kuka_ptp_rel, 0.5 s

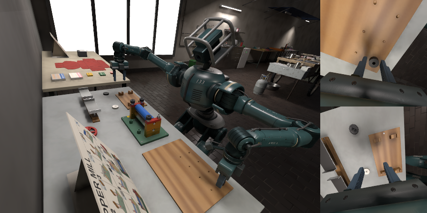R joints 132 66 -115 97 -73 102 -60, 427 -380 160, 0 -1 -100, -100 1 0, 55. L joints 96 93 -94 116 90 -93 -55, 335 446 18, -1 1 -100, -98 -21 1, 38. Torso joints 267. Base. Camera 790 593 522, -53 -70 -48, -82 56 11

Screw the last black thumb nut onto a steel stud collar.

L: PTP_REL {A1 0.39, A2 -0.12, A3 0.64, A4 0.03, A5 0.41, A6 -0.92, A7 0.16}
L: GRIP(0.3)
